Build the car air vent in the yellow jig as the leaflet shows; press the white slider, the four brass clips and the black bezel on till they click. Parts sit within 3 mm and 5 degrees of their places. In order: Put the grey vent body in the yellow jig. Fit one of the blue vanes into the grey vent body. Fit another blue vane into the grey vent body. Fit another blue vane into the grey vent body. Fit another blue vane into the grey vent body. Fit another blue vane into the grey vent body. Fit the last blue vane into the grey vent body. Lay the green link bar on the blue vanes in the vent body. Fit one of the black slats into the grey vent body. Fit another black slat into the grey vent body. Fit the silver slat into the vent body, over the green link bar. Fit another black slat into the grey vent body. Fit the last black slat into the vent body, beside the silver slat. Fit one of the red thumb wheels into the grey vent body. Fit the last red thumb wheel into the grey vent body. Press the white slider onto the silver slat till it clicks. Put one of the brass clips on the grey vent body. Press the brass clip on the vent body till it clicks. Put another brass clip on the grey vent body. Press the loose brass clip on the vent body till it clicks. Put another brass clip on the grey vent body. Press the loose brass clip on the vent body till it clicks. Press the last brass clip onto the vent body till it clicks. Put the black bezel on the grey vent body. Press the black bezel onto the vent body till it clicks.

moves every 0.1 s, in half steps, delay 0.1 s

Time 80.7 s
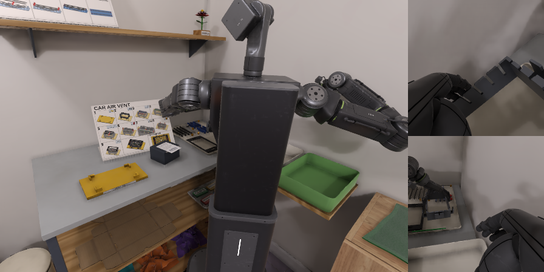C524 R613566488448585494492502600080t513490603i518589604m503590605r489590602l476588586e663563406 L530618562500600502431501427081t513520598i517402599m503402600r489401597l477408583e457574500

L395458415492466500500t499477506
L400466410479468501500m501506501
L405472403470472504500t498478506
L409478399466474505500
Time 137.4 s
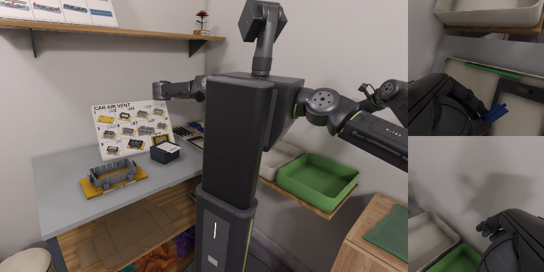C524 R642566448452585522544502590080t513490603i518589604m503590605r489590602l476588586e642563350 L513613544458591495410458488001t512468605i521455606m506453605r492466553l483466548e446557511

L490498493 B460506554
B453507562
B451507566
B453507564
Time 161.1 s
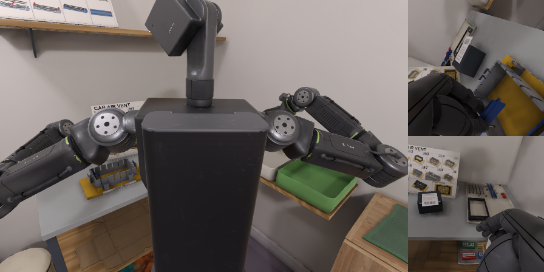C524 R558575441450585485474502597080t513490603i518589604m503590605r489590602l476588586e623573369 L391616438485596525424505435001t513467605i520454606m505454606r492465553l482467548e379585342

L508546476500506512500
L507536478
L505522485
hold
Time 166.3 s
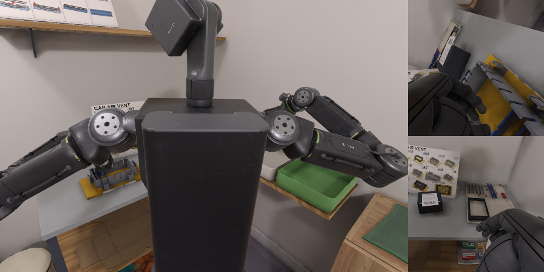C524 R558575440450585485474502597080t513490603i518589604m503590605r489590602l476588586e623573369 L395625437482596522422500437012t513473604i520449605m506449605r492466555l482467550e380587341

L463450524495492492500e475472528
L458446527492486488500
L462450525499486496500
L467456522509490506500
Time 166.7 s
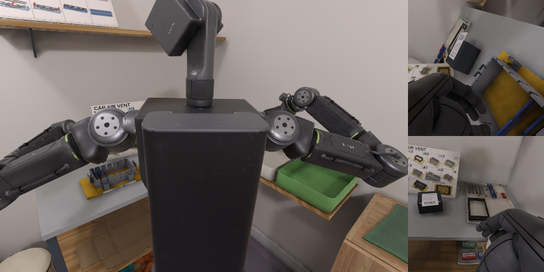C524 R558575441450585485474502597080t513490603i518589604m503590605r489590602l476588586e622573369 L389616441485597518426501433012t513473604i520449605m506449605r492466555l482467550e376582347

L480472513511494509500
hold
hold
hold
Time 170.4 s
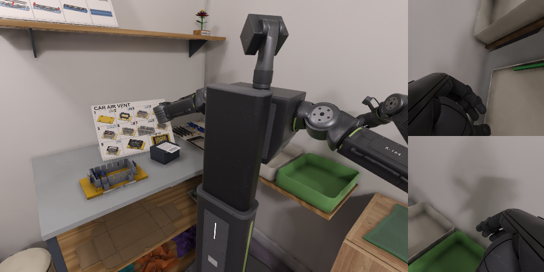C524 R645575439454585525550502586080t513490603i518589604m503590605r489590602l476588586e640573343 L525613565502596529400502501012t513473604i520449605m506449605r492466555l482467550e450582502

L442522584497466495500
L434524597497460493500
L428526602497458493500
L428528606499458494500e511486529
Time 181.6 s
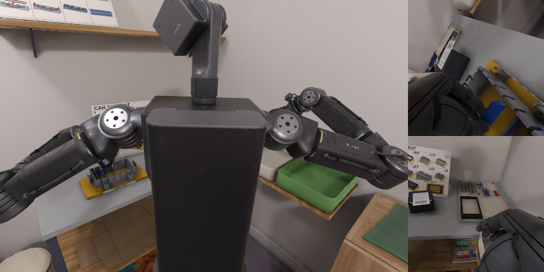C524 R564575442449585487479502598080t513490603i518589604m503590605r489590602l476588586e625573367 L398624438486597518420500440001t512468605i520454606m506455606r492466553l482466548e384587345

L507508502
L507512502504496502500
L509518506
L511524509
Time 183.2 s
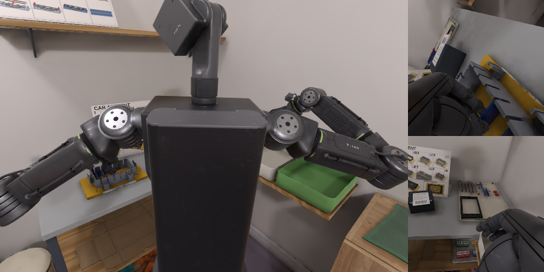C524 R564575442449585487479502598080t513490603i518589604m503590605r489590602l476588586e625573367 L401632441483596521422500437001t512468605i520454606m506455606r492466553l482466548e385590345

L500520500e498498501
L500520497t501498499
L500514497t500499500i500501500m500501500
Lt500501500i500499500m500499500
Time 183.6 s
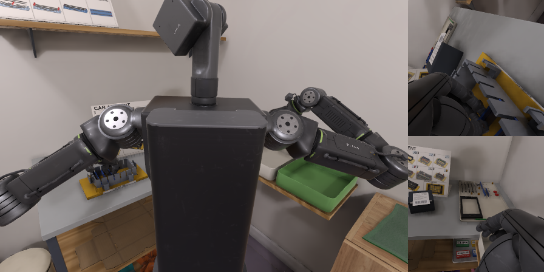C524 R564575442449585487479502598080t513490603i518589604m503590605r489590602l476588586e625573367 L401636441483596521422500437001t513468605i520454606m506455606r492466553l482466548e385590346

Lt500501500i500498500m500498500
Lt500502500i500497500m500498500
Lt500503500i500497500m500497500
Lt500504500i500496500m500495500r500500501l500500501
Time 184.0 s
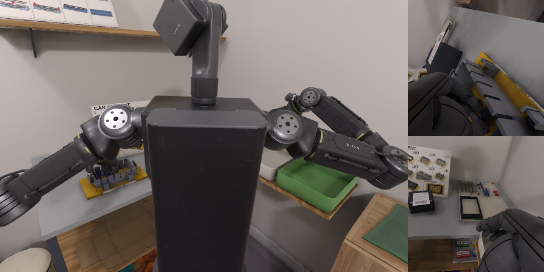C524 R564575442449585487479502598080t513490603i518589604m503590605r489590602l476588586e625573367 L401636441483596521422500437005t512470605i520452606m506453606r492466553l482466548e385590345

Lt500502500r500500502
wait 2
Ll501501501
Lr500500501
L500496500m500501500
L500484500
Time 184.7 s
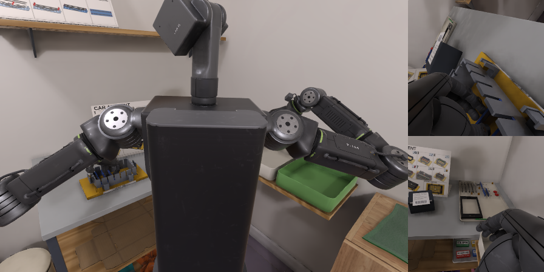C524 R564575442449585487479502598080t513490603i518589604m503590605r489590602l476588586e625573367 L401636441483596521422500437012t512473605i520449606m506448606r492466555l482467550e385590345

L500470500
L499458498
L499450498
L502454499
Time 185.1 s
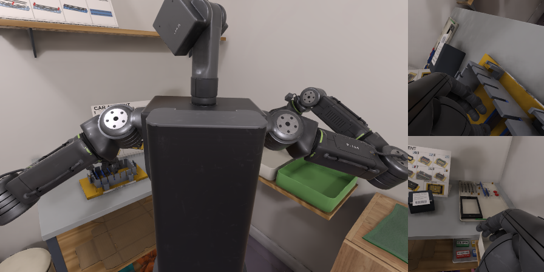C524 R564575442449585487479502598080t513490603i518589604m503590605r489590602l476588586e625573367 L401632441483596521422500437011t512473605i520449606m506449606r492466555l483467550e385589345

L500462500
L500476500
hold
hold
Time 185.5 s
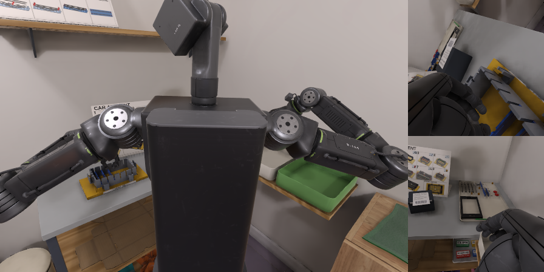C524 R564575442449585487479502598080t513490603i518589604m503590605r489590602l476588586e625573367 L401625441483596521422500437011t512473605i520449606m506449606r492466555l483467550e384587346

hold
hold
L487482502
L471464504
L454456509501496502500
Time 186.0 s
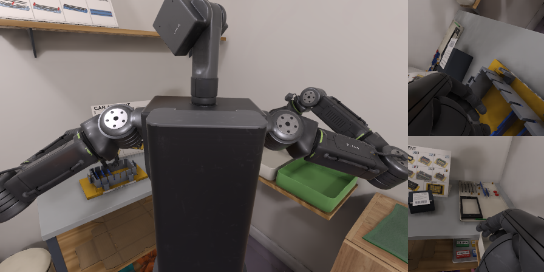C524 R564575442449585487479502598080t513490603i518589604m503590605r489590602l476588586e625573367 L400624441483596521422500437011t512473605i520449606m506449606r492466555l483467550e384587346

L445458510502490503500
L452466508509488509500
L461476504515490514500
L477486499514494512500
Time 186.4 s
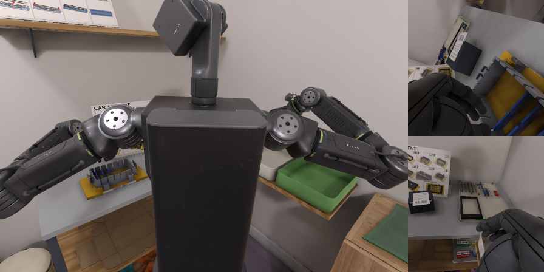C524 R564575442449585487479502598080t513490603i518589604m503590605r489590602l476588586e625573367 L392617443481596522425500434011t512473605i520449606m506449606r492466555l483467550e383586347

hold
hold
hold
hold
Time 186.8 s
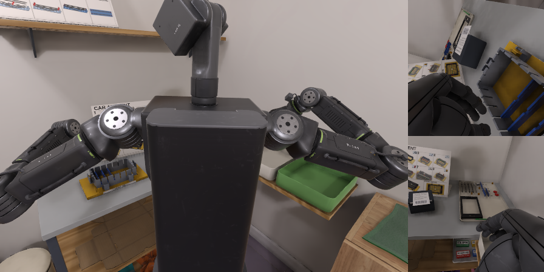C524 R564575442449585487479502598080t513490603i518589604m503590605r489590602l476588586e625573367 L389616443475593527426500432011t512473605i520449606m506449606r492466555l483467550e384587345

hold
hold
B505499494
B512496483
B521494471
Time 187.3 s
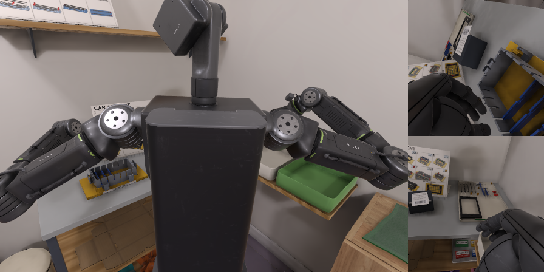C524 R565575441449585488480501598080t513490603i518589604m503590605r489590602l476588586e625573367 L390615445476593528426500433011t512473605i520449606m506449606r492466555l483467550e384587346

B529491459
B536489449
B542486440
B547484433
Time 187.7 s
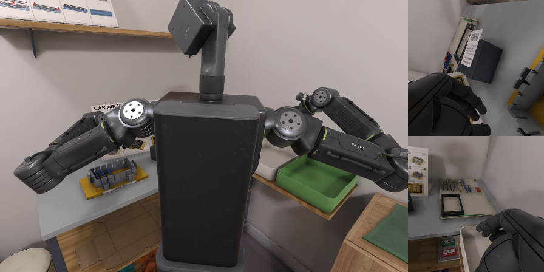C524 R580575446448585495493502600080t513490603i518589604m503590605r489590602l476588586e629573364 L407616473480593530417500444011t512473605i520449606m506449606r492466555l483467550e387587372

B551483428
B553482425
B554482424
B553482425
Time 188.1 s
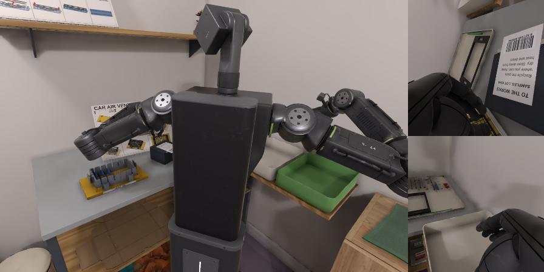C524 R608575449448585508519502598080t513490603i518589604m503590605r489590602l476588586e636573356 L448616518488593534406500466011t512473605i520449606m506449606r492466555l483467550e405587429

B551483427
B548484432
B543486439
B537488447
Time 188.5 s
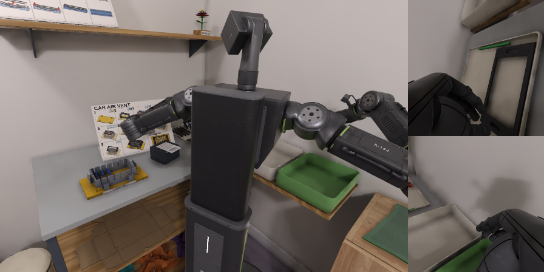C524 R630576446451585517536502593080t513490603i518589604m503590605r489590602l476588586e639573350 L485616544494593536401500484011t512473605i520449606m506449606r492466555l483467550e423587460

B531490457
B523493468
B514496480
hold
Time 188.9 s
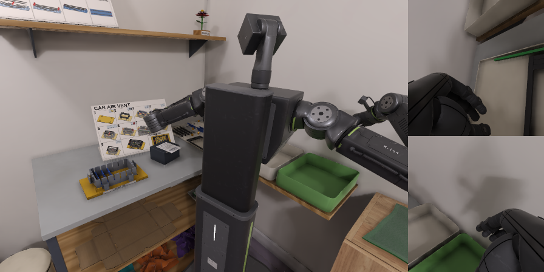C524 R644576442453585524548502588080t513490603i518589604m503590605r489590602l476588586e641573345 L512616557498593537400500497011t512473605i520449606m506449606r492466555l483467550e444588485

hold
hold
hold
hold
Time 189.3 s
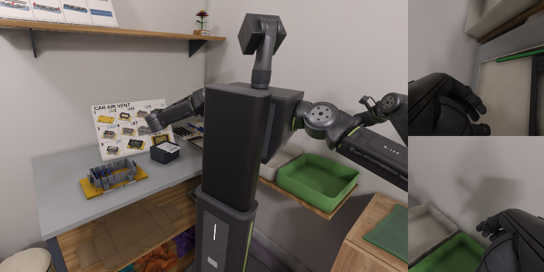C524 R643575441453585524548502588080t513490603i518589604m503590605r489590602l476588586e641573345 L511616556499593537400500497011t512473605i520449606m506449606r492466555l483467550e444588485

hold
hold
hold
L489504520497492503500
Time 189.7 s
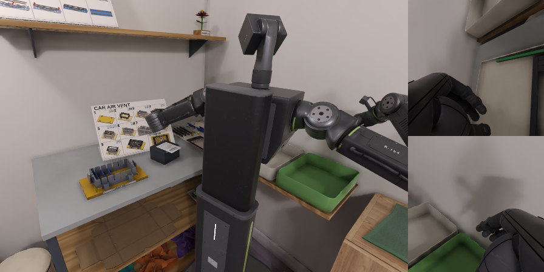C524 R643575441453585524548502588080t513490603i518589604m503590605r489590602l476588586e641573345 L512616557499593537400500497011t512473605i520449606m506449606r492466555l483467550e444587485

L479508545492484506500
L469516573487476511500
L458520593485468513500
L453522606482464516500
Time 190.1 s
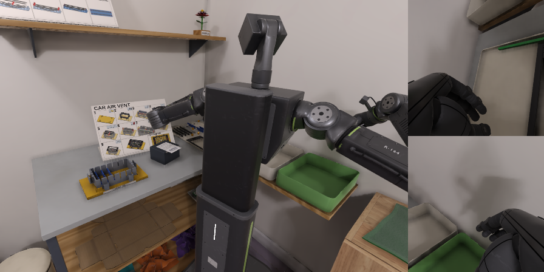C524 R643575441453585524548502588080t513490603i518589604m503590605r489590602l476588586e641573345 L508618565492595531401496487011t512473605i520449606m506449606r492466555l483467550e445585490

L450522612482462516500
L450522612485462513500
L448522609490462506500e524436575
L444522608499462494500e522452556
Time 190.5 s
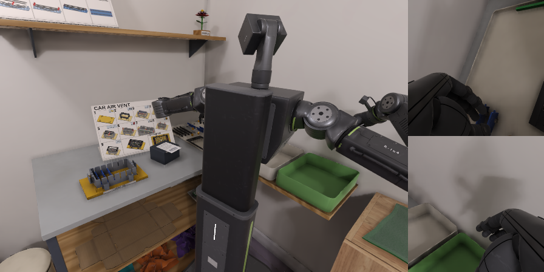C524 R643575442453585524548502588080t513490603i518589604m503590605r489590602l476588586e641573345 L498623585478596516407485465011t512473605i520449606m506449606r492466555l483467550e449574508

L443522606508464481500e521470542
L443520604516464475500e523492534
L444522602518464473500e530514531
L445524596518468475500
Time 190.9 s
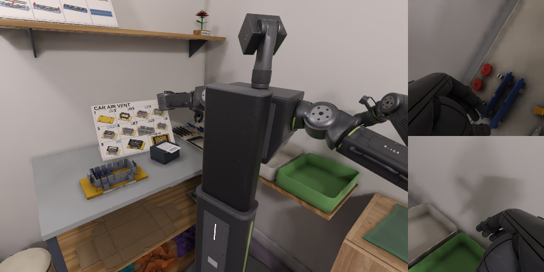C524 R643575442453585524548502588080t513490603i518589604m503590605r489590602l476588586e641573345 L490626601485598516414496449011t512473605i520449606m506449606r492466555l483467550e452570514

L451526587516472477500
L465530570512482484500
L478532550
L491524529
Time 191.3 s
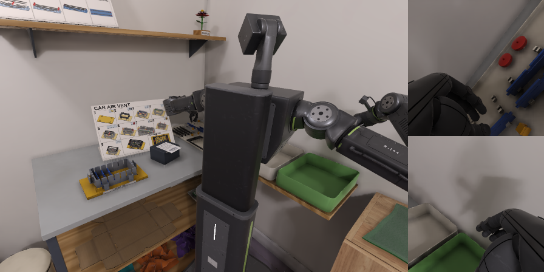C524 R643575442453585524548502588080t513490603i518589604m503590605r489590602l476588586e641573345 L482632616495598522423510436011t512473605i520449606m506449606r492466555l483467550e462580521

hold
hold
hold
hold
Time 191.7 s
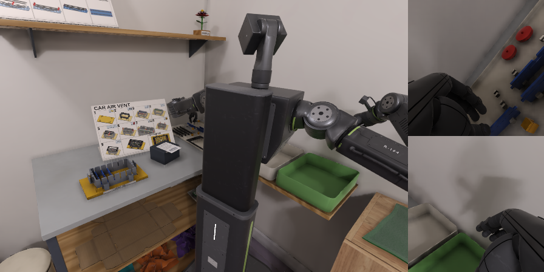C524 R643575442453585524548502588080t513490603i518589604m503590605r489590602l476588586e641573345 L482633618495597523424511436011t512473605i520449606m506449606r492466555l483467550e464581522

hold
L500516498
L500530498
L500540498
L500536498
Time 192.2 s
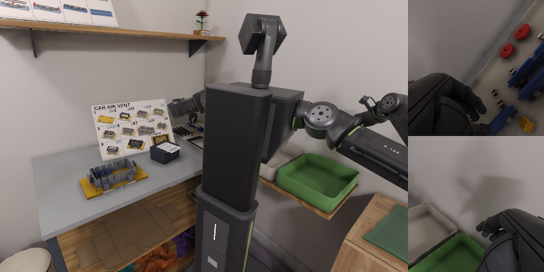C524 R643575442453585524548502588080t513490603i518589604m503590605r489590602l476588586e641573345 L482636618495597523424511436011t512473605i520449606m506449606r492466555l483467550e465582522

L500526498
hold
hold
hold
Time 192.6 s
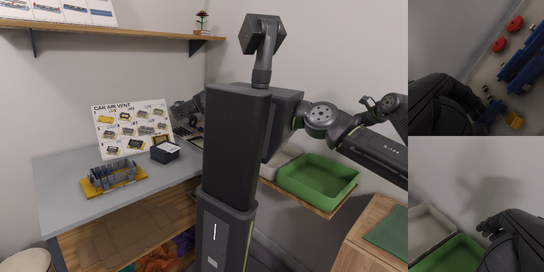C524 R643575442453585524548502588080t513490603i518589604m503590605r489590602l476588586e641573345 L482641618495597523424511436011t512473605i520449606m506449606r492466555l483467550e468585523

Lt500496500i500504500m500504500
Lt500494500i500506500m500506500
Lt500494500i500506500m500507500
Lt500494499i500507499m500506499
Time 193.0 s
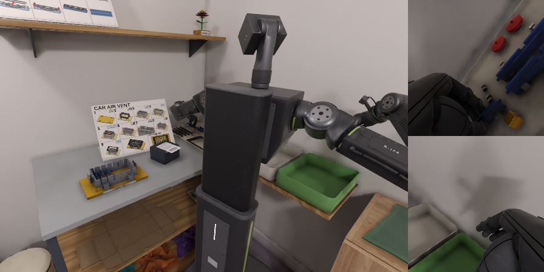C524 R643575442453585524548502588080t513490603i518589604m503590605r489590602l476588586e641573345 L482641618495597523424511436004t512469605i520453606m506453606r492466555l483467550e468585523

Lt500496498i500502499m499503498
Lt501492497i499503498m499504497r500500498l500500499
Lt501489496i499503498m499504497l500500498
Lr500500497
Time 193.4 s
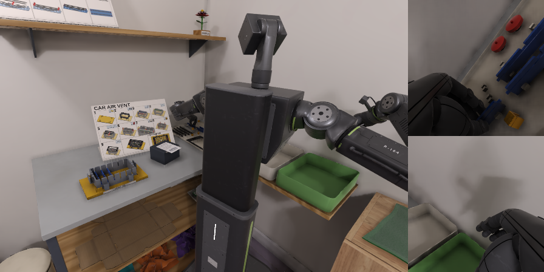C524 R643575442453585524548502588080t513490603i518589604m503590605r489590602l476588586e641573345 L482641618495597523424511436000t512468604i520455605m505455605r492466555l482467550e468585523

Ll501500498
Lt501491497r499500498l501500498
Lr499500498
L500488498t501493497i499503499m500504498r500500498l500500498
L500470498t501494498i499502499r500500498l500500498
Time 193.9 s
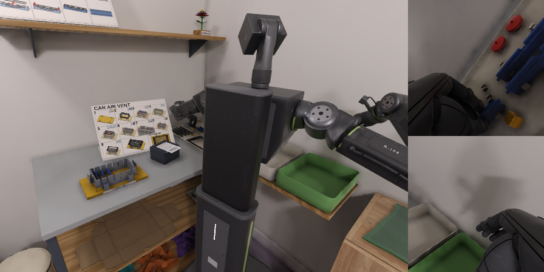C524 R643575442453585524548502588080t513490603i518589604m503590605r489590602l476588586e641573345 L482641618495597523424511436000t512467604i520455605m505455605r492466552l483467547e468585523

L500454498t501495499i499502500m500503499r500499498l500499499
L500450498t501496499i499501500m500502499r500499499
L499458498r500499501
L499474498t500496499l500500501
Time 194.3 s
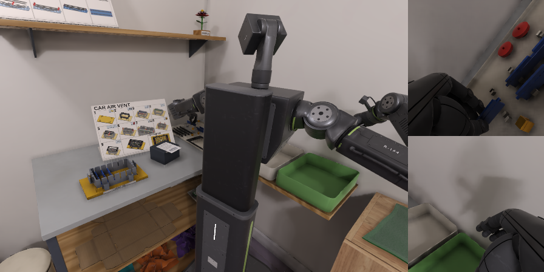C524 R643575442453585524548502588080t513490603i518589604m503590605r489590602l476588586e641573345 L482635618495597523424511436001t513468605i520454606m506455605r492465550l482467545e465582522

Lt500497499i500502499r500500502
Ll500500501
Lm500501500l500500501
Li500501500
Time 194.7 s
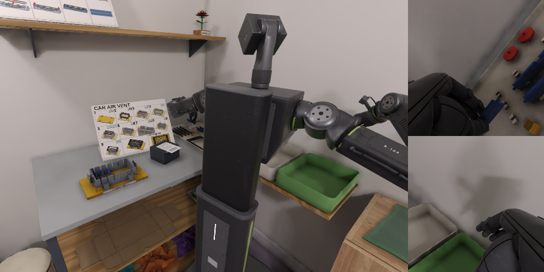C524 R643575442453585524548502588080t513490603i518589604m503590605r489590602l476588586e641573345 L482632618495597523424511436001t513468605i520454605m506455605r492465551l482467546e464581522

L501494496r500500501l500500501
L506482485
L515468471
L529460445497510503500e442444468
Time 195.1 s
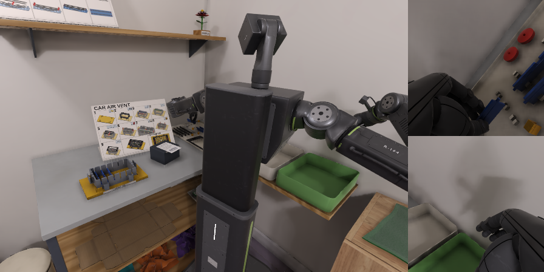C524 R643575442453585524548502588080t513490603i518589604m503590605r489590602l476588586e641573345 L483631617495597523424511436001t513468604i520454606m506454606r492465552l482466547e461579520

L545464422494520507500e440438466
L559472403490532510500e449454462
L566478392487538511500
L565478388487540511500
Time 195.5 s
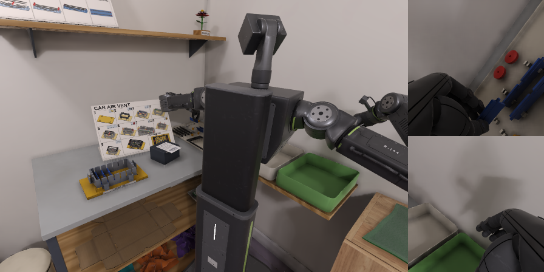C524 R643575442453585524548502588080t513490603i518589604m503590605r489590602l476588586e641573345 L490625604493598520416505445001t513468604i520454606m506454606r492465553l482466548e452571514

L563480385487540511500
L561480387487540513500
L560480391487542513500
L557482396489542512500e488496483
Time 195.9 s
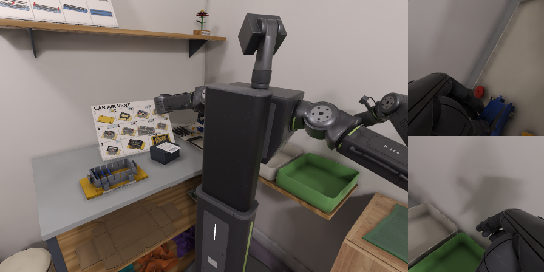C524 R643575442453585524548502588080t513490603i518589604m503590605r489590602l476588586e641573345 L500623588490598516407497463001t513468604i520454606m506454606r492465553l482466548e449573508

L554482402490540508500e491500486
L554480400498536500500e487518468
L557478396506532491500e485538449
L555476394514530483500e484548435
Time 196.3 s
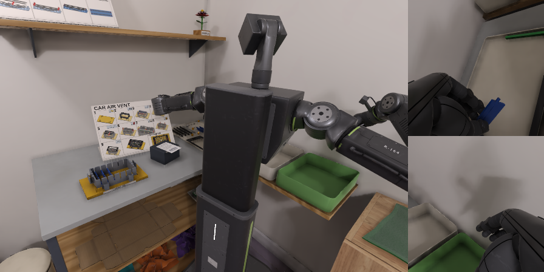C524 R643575442453585524548502588080t513490603i518589604m503590605r489590602l476588586e641573345 L509620571488598515402490486001t513468604i520454606m506454606r492465553l482466548e447574505

L552476399515528479500
L542480417515524481500
L532484442509518486500
L518492465506510491500
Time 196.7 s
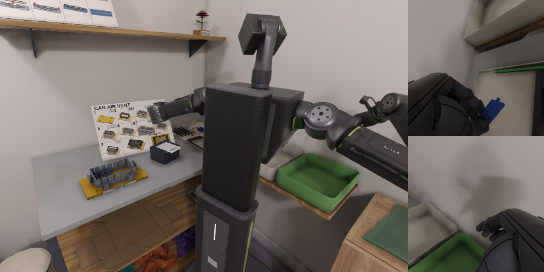C524 R643575441453585524548502588080t513490603i518589604m503590605r489590602l476588586e641573345 L519616554501597524400500501001t513468604i520454606m506454606r492465553l482466548e444582494

hold
hold
hold
hold
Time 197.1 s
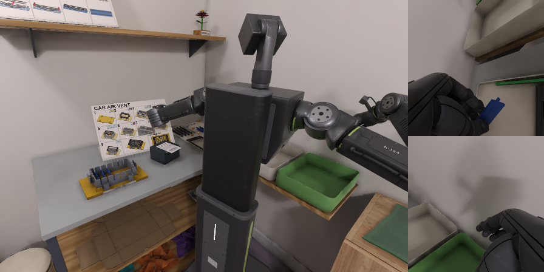C524 R643575441453585524548502588080t513490603i518589604m503590605r489590602l476588586e641573345 L521615550506596527400504506001t513468604i520454606m506454606r492465553l482466548e444584491

B498500503
B493502511
B486503522
B478504533
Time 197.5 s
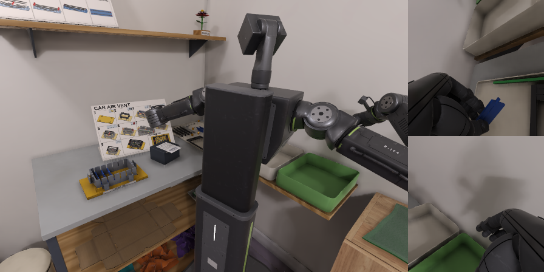C524 R642576443452585522546502589080t513490603i518589604m503590605r489590602l476588586e641573346 L517615549505596526400504504001t513468604i520454606m506454606r492465553l482466548e442584489

B470505544
B464507554
B459507562
B454507568
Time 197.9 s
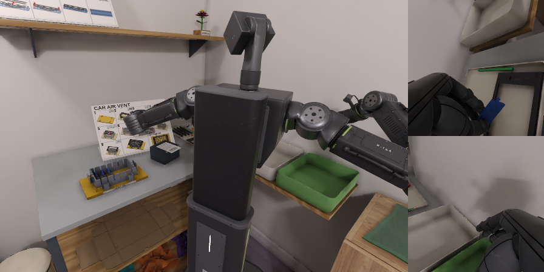C524 R627575447450585516533502595080t513490603i518589604m503590605r489590602l476588586e640573351 L488615534501596527401504489001t513468604i520454606m506454606r492465553l482466548e425584467

B451508573
B450508576
B449508577
B449508576
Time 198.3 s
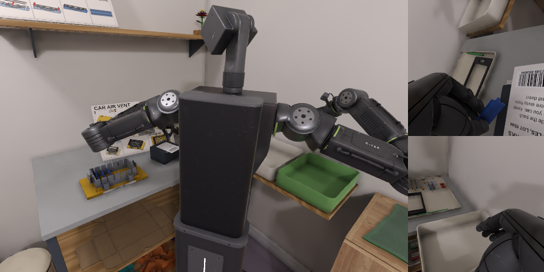C524 R603575451448585504511502599080t513490603i518589604m503590605r489590602l476588586e638573359 L448615504495596526406504467001t513468604i520454606m506454606r492465553l482466548e402584426

B451507574
B454507569
B459507563
Lt499498499m499503498 B464506555
